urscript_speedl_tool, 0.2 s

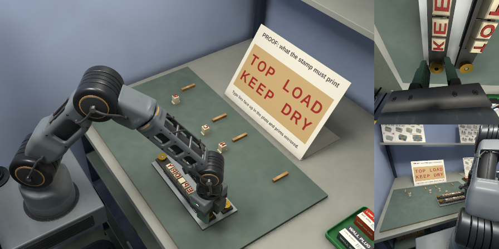R 56 1014 713, 0 100 1, 69 -1 72, 34. Base. Camera 1070, 0 69 73, 100 0 0

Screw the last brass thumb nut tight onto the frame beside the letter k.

speedl(in_tool([0.000, 0.000, 0.000, 0.00, 0.00, -0.29]), a=5)
rq_move(217)
set_base([0.000, 0.000, 0.00])
